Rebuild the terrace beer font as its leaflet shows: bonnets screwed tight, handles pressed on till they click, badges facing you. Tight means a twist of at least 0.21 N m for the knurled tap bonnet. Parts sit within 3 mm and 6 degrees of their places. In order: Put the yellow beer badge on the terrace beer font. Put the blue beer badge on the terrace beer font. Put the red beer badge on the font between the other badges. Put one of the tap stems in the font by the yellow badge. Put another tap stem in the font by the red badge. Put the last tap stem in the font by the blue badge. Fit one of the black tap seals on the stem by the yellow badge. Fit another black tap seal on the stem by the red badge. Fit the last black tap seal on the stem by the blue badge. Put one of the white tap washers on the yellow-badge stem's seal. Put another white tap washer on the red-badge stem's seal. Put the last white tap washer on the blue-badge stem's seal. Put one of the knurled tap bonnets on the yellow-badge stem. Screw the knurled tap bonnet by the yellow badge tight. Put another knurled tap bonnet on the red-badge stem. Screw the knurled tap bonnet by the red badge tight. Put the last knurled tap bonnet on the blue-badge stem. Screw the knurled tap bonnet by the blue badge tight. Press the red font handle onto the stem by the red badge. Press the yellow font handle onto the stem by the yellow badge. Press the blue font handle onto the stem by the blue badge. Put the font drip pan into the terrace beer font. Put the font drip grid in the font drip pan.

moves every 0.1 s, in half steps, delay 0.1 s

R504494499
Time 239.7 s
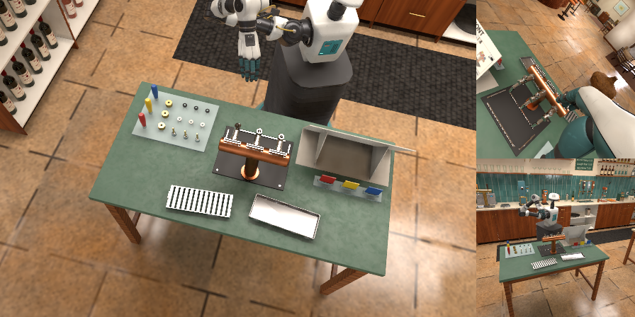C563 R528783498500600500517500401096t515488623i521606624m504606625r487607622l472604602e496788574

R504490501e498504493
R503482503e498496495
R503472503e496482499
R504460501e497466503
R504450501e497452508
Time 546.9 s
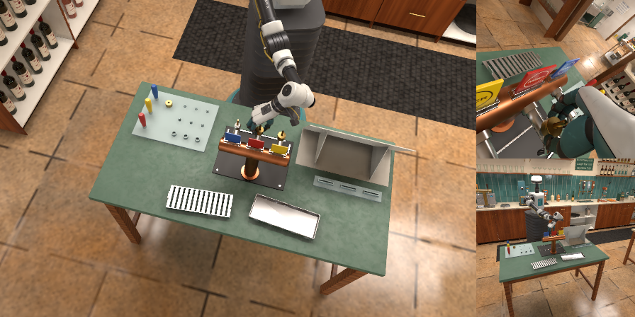C563 R540829456500600500401500487024t514527624i524566625m506566625r490542556l478541551e557796538

hold
hold
R499496502500496500500t502514496i498493498m500495498r500501499
R499496502500488500500t500505499i499498499m500498499r500501500
R501496503500470500500t500499500i500501500m500501500r500499500
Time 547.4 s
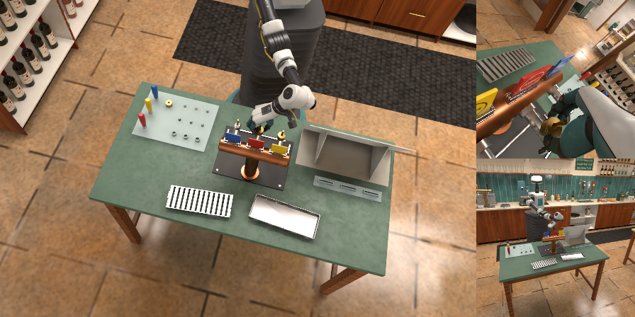C563 R540829456499600500401499488024t515526624i524566625m506566625r490542556l478541551e556796538

R501496503500446500500t500497500i501504500m500504500r500499500
R501496503501422498500t500497500i501504500m500504500
R501498503501406498500i500503500
R501498503498398499500i500502500r500499502l500499501
R501498503497396501500i499501500m500501500r500499504l500499504
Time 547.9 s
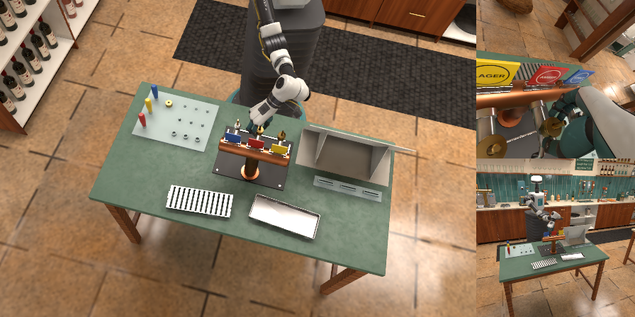C563 R539829456500600501426501433033t515523624i525570625m506570625r490541556l478541551e554810548

R503496503499396502500m501501500l500499503
R501496503500396500500r500500506l501499506
R501496503501396498500
R501496503501396498500r500500504l501499504
R503496503500396500500r500500502
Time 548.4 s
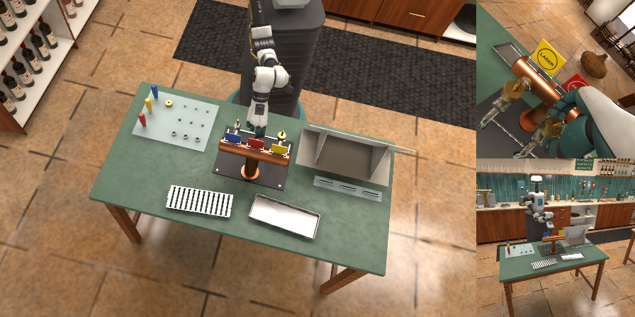C563 R539829456499600501510501401034t515522624i524571625m506571625r490540564l479539558e539816549

R503496503501396498500r500500502
R503496503501398498500l500500501
R501496503501398498500
R501496503501400498500
R501494503501406498500
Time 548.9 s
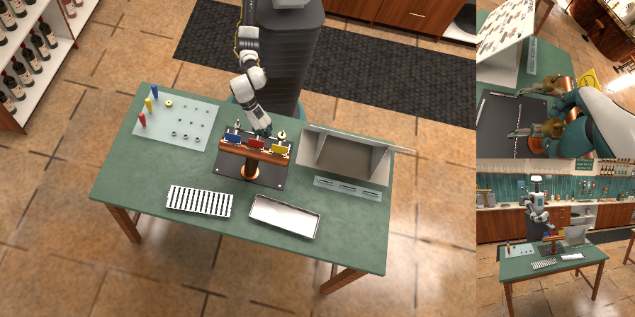C563 R539829456499600500586501449034t515522624i524571625m506571625r490540566l479539560e526804539

R501494503503418499500
R501494503501432498500
R502494505500454500500
R502496505500480500500
hold
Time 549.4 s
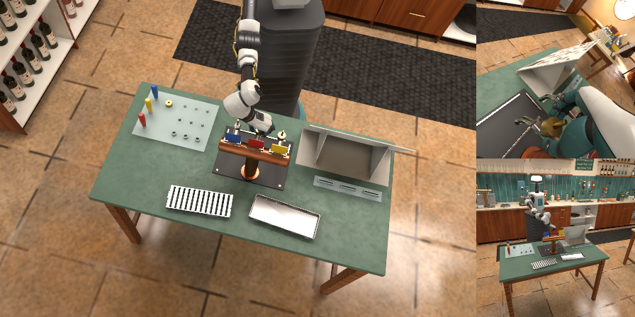C563 R540829456500600500600500506034t515522624i524571625m506571625r490540566l479539560e527787529

hold
R501496503500504500500t500503500i500498500m500498500
R501496503500506500500t500505500i500496500m500496500
R501496503499508502500t500505500i500496500
R503496503499512502500t500505500i500496500m500496500
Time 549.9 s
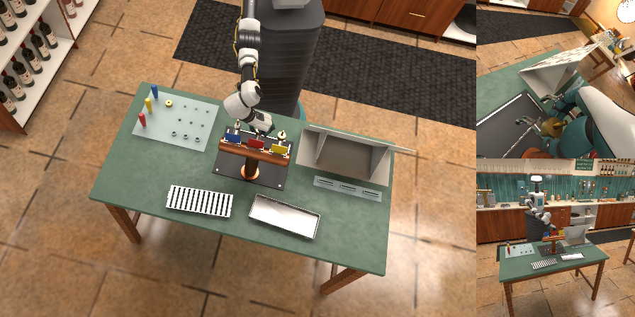C563 R539829456500600500600500504028t515525625i524569625m506569625r490540566l479539560e526788529

R502496505500526500500t500501500i499500500m499500500
R501496504500544500500t501513496i499495498m500495498r500500499l500500499
R501498504500564500500t503526491i498489497m499490496r500500497l501500497
R503498503498574499500t504533487i498483495m500484494
R503496503498568499500r500500497
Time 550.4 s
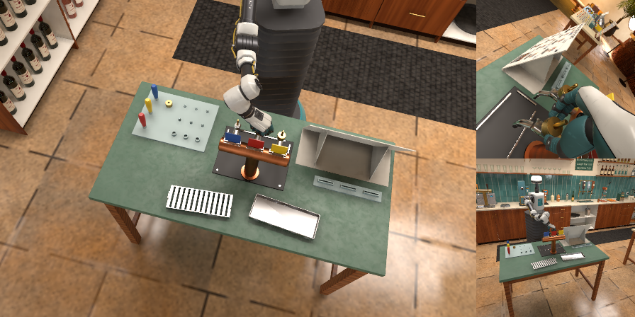C563 R539829456500600500594500466024t515529624i524568625m506568625r490540564l479539558e525804538

R504496501500556500500i498483495m500484494r500500497l501500497
R504496501500550500500
R504496501500548500500t505532487r500500497
R501496503500546500500r500500497l500500498
R501496503499546502500
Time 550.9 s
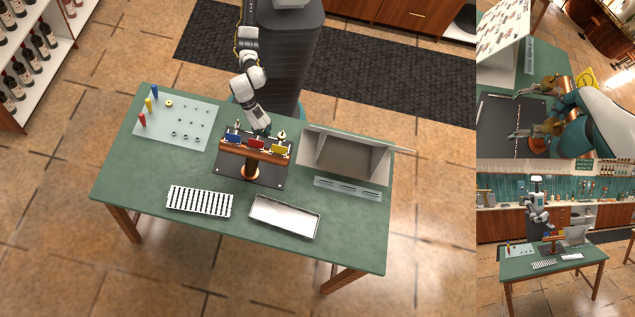C563 R539829456500600500567500425023t514528624i524566625m507567625r490540560l479539555e529812545

R504496501499546502500
R502496501500546500500r500501498l500501498
R501496503500546500500
R502496501499546502500
R502496501499546502500
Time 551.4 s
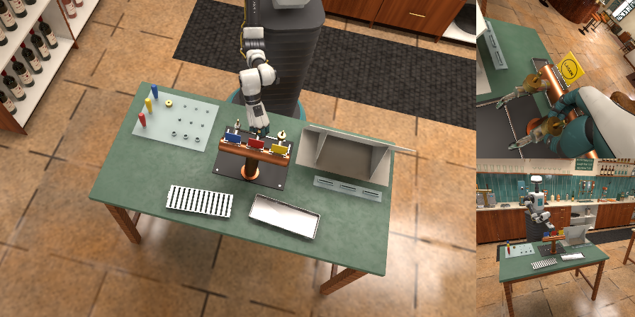C563 R539829456500600500530500405023t515528624i524566625m507567625r490541557l479540552e537816549

R501496503500546500500r499501499l500501499
R501496503500546500500
R502496501501546503500
R502496501499546502500t505532487r500502499l500501500
R501496503499548502500
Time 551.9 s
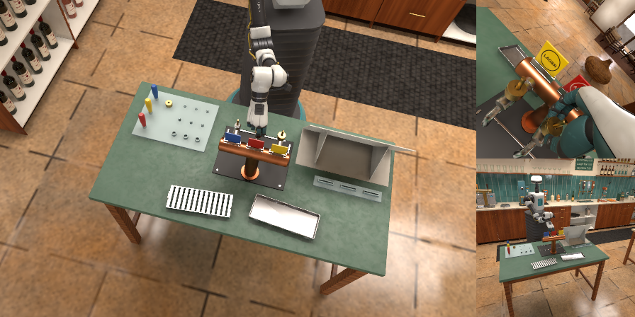C563 R540829456500600500489500401023t514528624i524566625m507567625r490542556l478541551e547816551

R499496502500548500500
R499496502500546500500
R499496502499546502500t508533486
R499496502499546502500
R499496504502536501500
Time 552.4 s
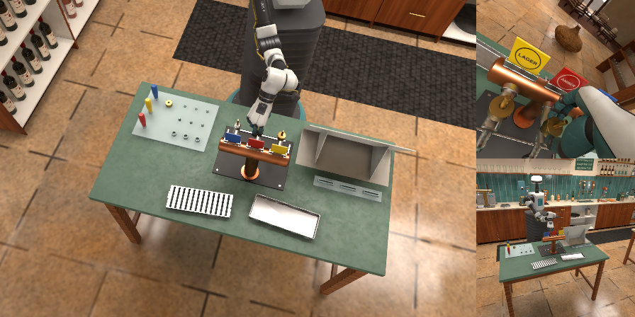C563 R540829456500600500449500414023t512528624i525565625m507567625r490543556l478542551e553813550

R497496503502524501500t511533487m498484493
R497496503500518500500
R499496504500516500500t513533487m498483493
R501496503500500500500
hold
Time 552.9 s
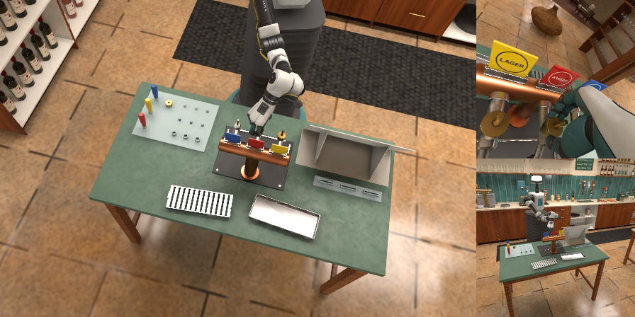C563 R540829456500600500434500425023t511528624i525566625m505566625r490543556l478542551e554811549

Rt513533486m500485494
hold
hold
Ri496484494m500486494
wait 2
R502496501500510500500t513533486i497483494
R504496501500518500500
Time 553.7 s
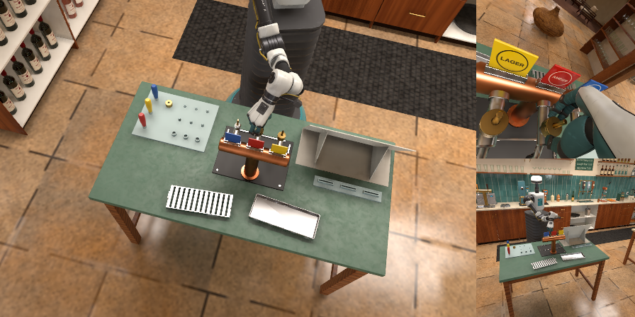C563 R540829456500600500436500423023t512528624i524566625m505566625r490543556l478542551e554811549

R504496501500516500500
hold
Rt514534485
hold
hold
Rt508518495i498491498m500492497
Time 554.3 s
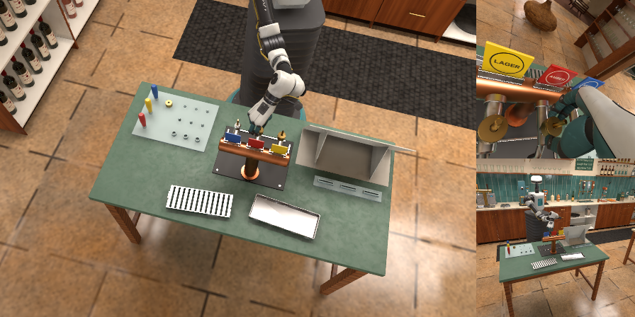C563 R540829456500600500430500428023t513528624i524566625m506566625r490543556l478542551e555810548

R502494501t499500500i500499500m500499500
Rt497497500i500502500m500502500
Rt498496500i500504500m500504500
Rt500490499i500511500m500510500r500499502l500499501
Rt501491499m500510500r500496504l500500503
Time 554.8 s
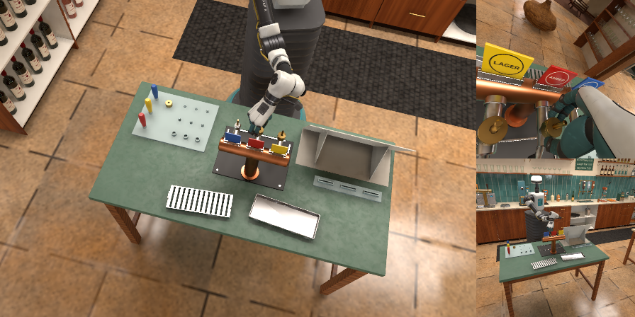C563 R540828456500600500430500429030t513524624i524569625m506569625r490543556l478542551e555810548

Rt502494500i499505500m501505500r500499505l500499504
R503496503500498500500t502499500r500499503l501497504
R503488503500490500500r500500506l501498505
R503478503500480500500t501502500i500499500m500499500
R501468503500470500500r500499505l501500503
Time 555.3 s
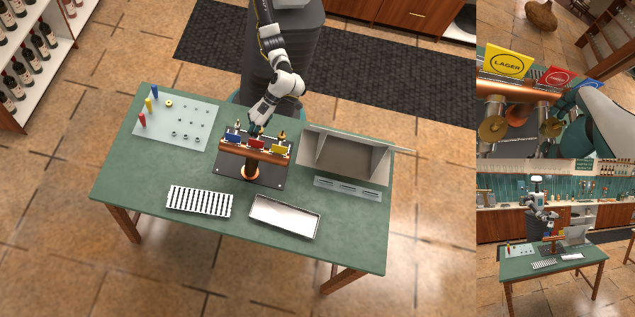C563 R540827456500600500434500425044t515517624i524576625m506576625r490540563l478539557e555810548

R501462503500462500500r500500502
R501460503500460500500l500500501
R499458502500460500500
R494452504500466500500
R483448507498472499500
